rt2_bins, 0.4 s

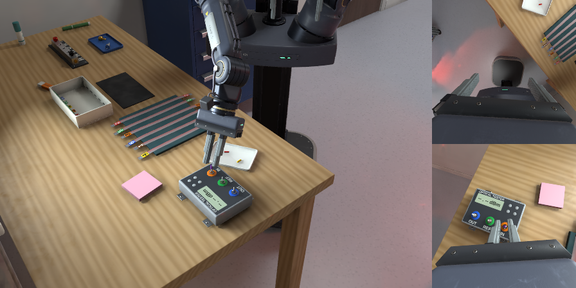R 749 -81 882, 52 -15 -84, -28 -96 0, 15. L 368 85 1111, 0 0 -100, 0 -100 0, 110. Camera 1536 107 1597, -75 -17 -63, -20 98 -3

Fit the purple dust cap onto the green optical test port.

0 128 128 119 128 128 128 220 128 128 128 128 128 128 0
